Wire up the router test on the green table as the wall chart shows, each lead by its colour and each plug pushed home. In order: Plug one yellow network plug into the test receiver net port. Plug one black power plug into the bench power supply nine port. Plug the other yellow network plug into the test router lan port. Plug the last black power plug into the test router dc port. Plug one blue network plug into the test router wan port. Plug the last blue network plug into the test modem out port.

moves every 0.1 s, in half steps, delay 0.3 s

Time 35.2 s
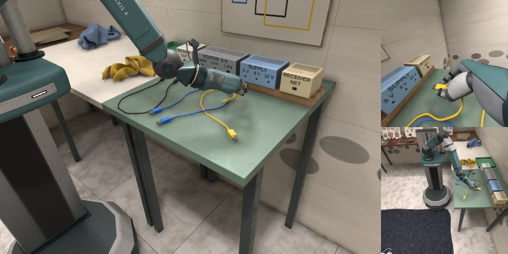C534 R529585424553561559576498435003t516534624i517560626m507545562e429484405

hold
R524496485500502502500
R545488474499504504500
R567482463499506506500
R581480456499506506500
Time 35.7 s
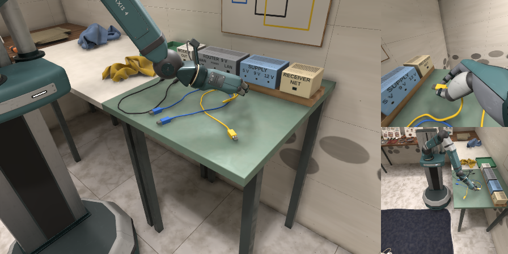C534 R529585424553561559576498435003t516534624i517560626m507545562e429484404

R586482459499506506500
R580492466
R568508484500502502500
R558520500500500502500
R549530512500498502500
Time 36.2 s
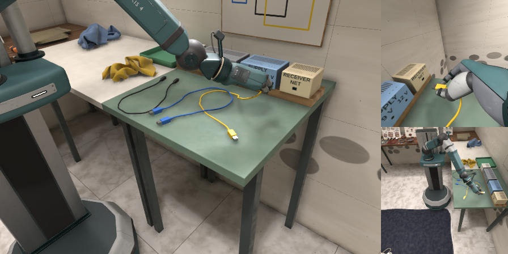C534 R546580416552564556573501431003t516534624i517560626m507545562e433489401

R539532516500498500500
R531530516500498498500
R524524510500498498500
R517516504
R512512501
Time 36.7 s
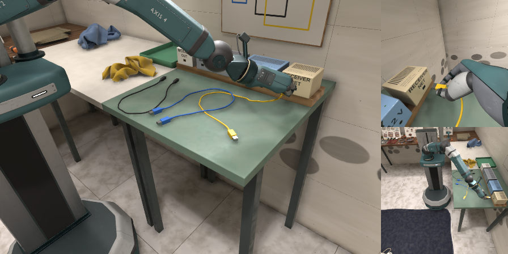C534 R559584417551565556573502432003t516534624i517560626m507545562e439503402

R506506499
hold
hold
hold
hold
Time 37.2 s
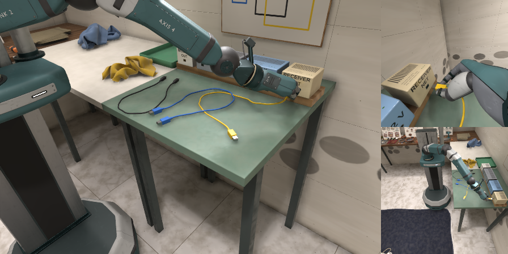C534 R564588421550565557574502433003t516534624i517560626m507545562e441509403

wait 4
R502504499t503514495
R502504500
hold
R501502496500500500500
hold
hold
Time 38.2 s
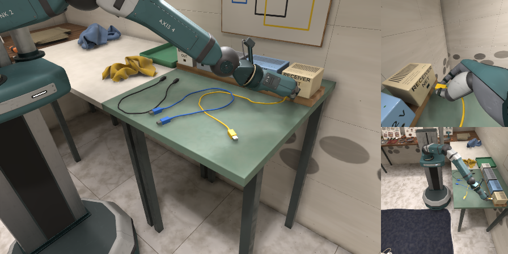C534 R564588421550565557574502433003t517534624i517560626m507545562e441509403

R504504499500498500500
R509504504
R512506509498496500500
R512504509499496498500
R511504507503500495500
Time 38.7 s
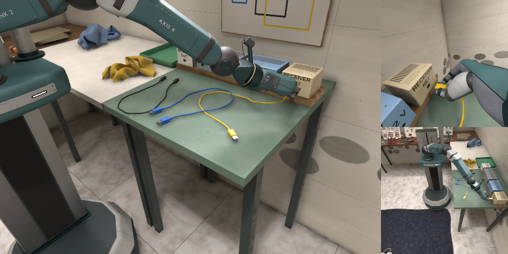C534 R564588422550565557574501433003t517534624i517560626m507545562e441509403

R509504504511504490500
R505506503516506485500t500514496
R501506502519508482500
R502506500516506483500
R502506499513504489500
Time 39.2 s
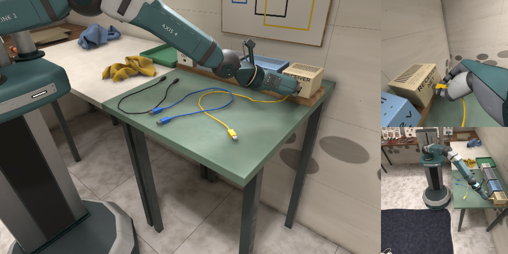C534 R566588424554560559574500433003t517534624i517560626m507545562e442512404

R502502499508502494500
hold
R504502499
R504502499
hold
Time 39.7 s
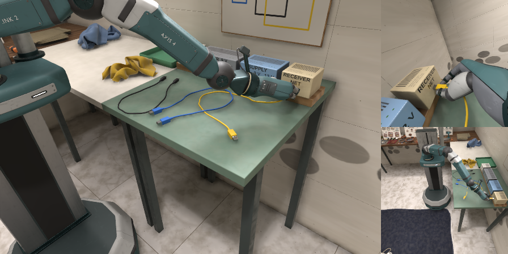C534 R566588425562547562571500429003t516535624i517560626m507545562e442514405

hold
Rt503517494i502481493m500500501
Rt504526489i504473487
R508500502t505528488i506471486
R509500504t505528488i506470486
R510500509
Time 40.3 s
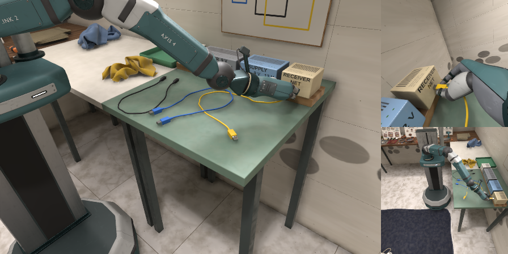C534 R566589425562547562571500429003t516535624i516560626m507545563e443514405

R512500511500498500500t504529487
R513502513
R515502514
R515502514500498498500
R513504513
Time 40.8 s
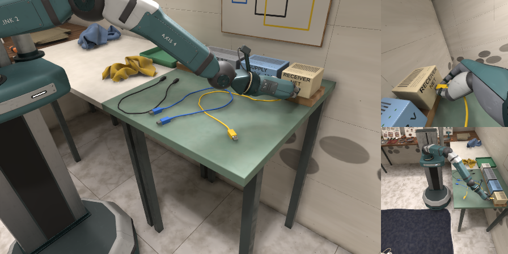C534 R567588426562547563571500430002t515535624i516560626m507545563e443515405

R511504513500498500500t504528488m500500499
hold
R511504513
hold
hold
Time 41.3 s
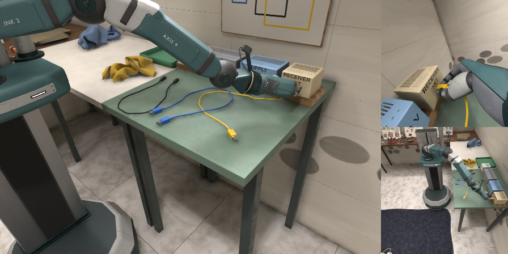C534 R568588427562547563572500430002t514536624i515560626m507545563e443517406

hold
R512506511
R507506504
R502506499500500498500
R499506496
R497504495500500500500
R499504496
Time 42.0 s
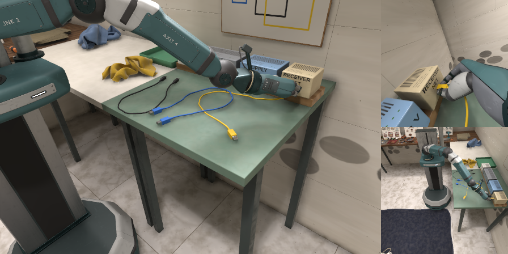C534 R568588427562547563572500430002t514536624i515560626m507545562e443517406

R499504494
hold
hold
hold
hold
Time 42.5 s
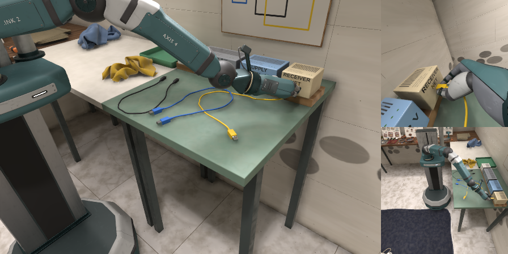C534 R568588427562547563571500430002t515536624i515560626m507545562e443516405

hold
R502504499t502528487
R507504504
R509504506500498500500
R510504509
R512504509
R512504511500498500500
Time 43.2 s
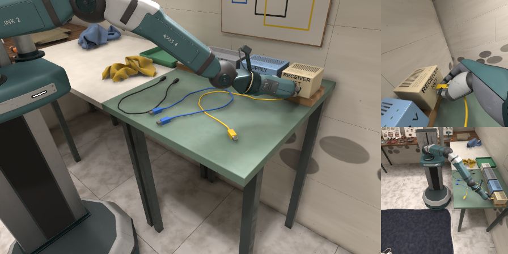C534 R568588427562547563571500430002t515536624i515560626m507545562e443516405

R513506513
hold
hold
hold
hold
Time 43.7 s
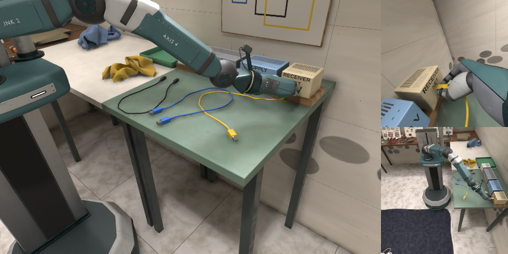C534 R568588427562547563572500430002t513536624i515560626m507545562e443517406

hold
R512506511
R507506506
R502506499500500500500
R499506496
R498506493
R498504493500500500500
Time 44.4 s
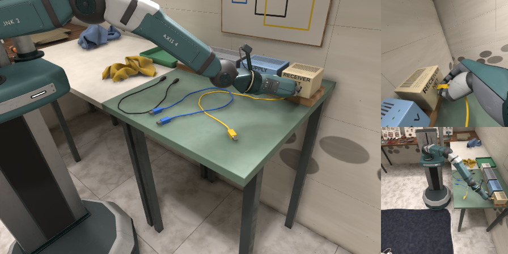C534 R568588427562547563572500430001t513536624i515561626m507545562e443517406

R499504494
R499504494
hold
hold
Rt502515495i503484494
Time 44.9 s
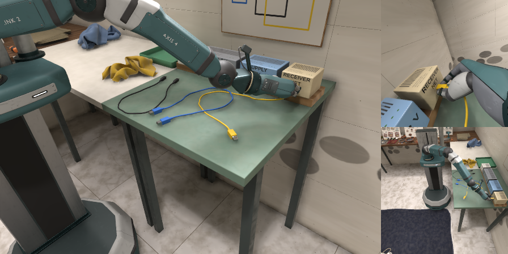C534 R568588427562547563571500430002t514536624i515560626m507545562e443516406

R501502494t499500500i500500501
R501502496t500498500i500502500
R500504498t500497499i499504499
Rt500492500i499508499m500500502
Rt500492500i499508499m500499507
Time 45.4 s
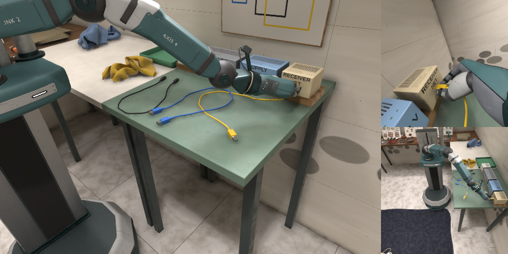C534 R568588426562547563571500430004t514534624i516562627m507545562e443516405

Ri500503500m500499505
Rt501498500m500499507
Rm500500505
Rm499500505
R500502492499500498500i500499500
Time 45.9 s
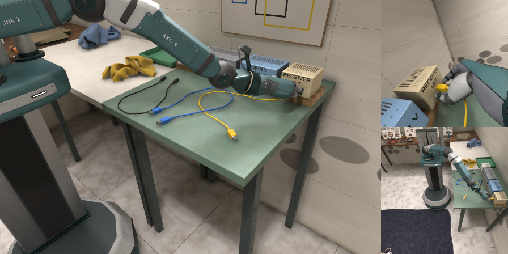C534 R567588426562547563571500430016t514526624i515570626m507544568e443516405

R494504484498500493500
R487504478496500491500m500500501
R485504478497500489500
R488504481498500491500
R493506486498500493500
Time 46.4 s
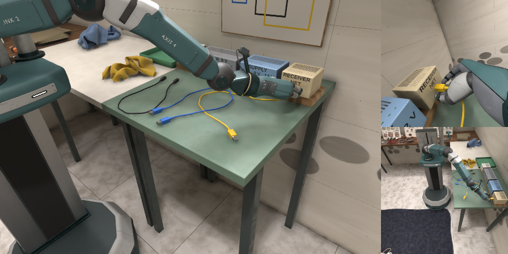C534 R566588425563546562571497430016t515526624i515568626m506543573e443515405

R496504491
R499504496
hold
hold
hold
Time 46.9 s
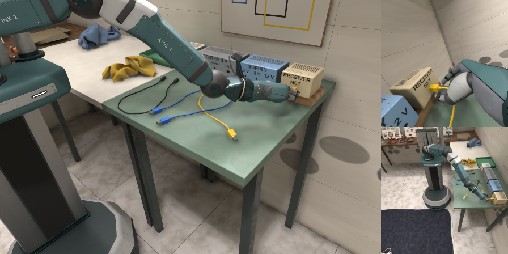C534 R564588422566544561571491430015t515526624i515568626m506543574e442514404

R505504497t500504501i500494500
R507506498
Rt500505500i500493500
Rt500506500i501493500
Rt500506500i501493500
Rt500505500i501493500
Rt500506499i501493499
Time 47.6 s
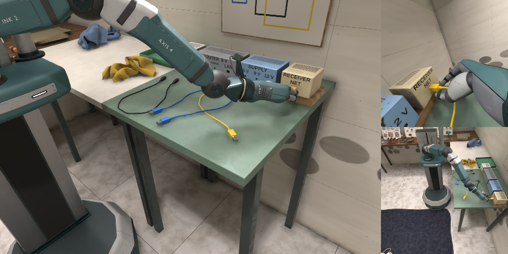C534 R564589422566544561571491430009t515529625i515562626m506543574e443514404

Rt500506499i501495499
Ri500498499
Rt500504499i501492498
Rt501509497i502487496m500500497
R504504499t501513495i503482494
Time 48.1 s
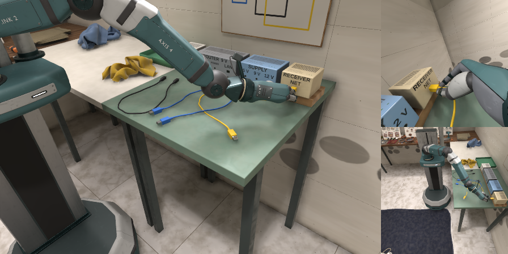C534 R564589422566544561571491430000t515537625i516556626m506543574e443514404

R505504503t501514495m500500497
R507504506m500500497
R508504508500498500500m500500497
R508504508m500500497
R508504508
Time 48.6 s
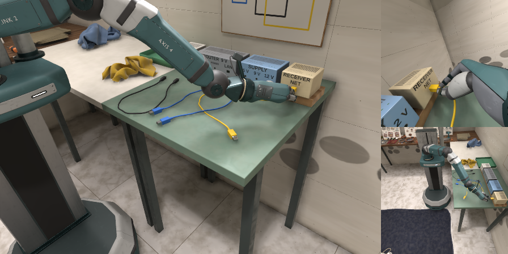C534 R564589422566544561571491430000t515538624i516554626m506544571e443515404

R508504508m500500497
R508504510
Rm500500497
hold
R508504508
R505504503m500501499
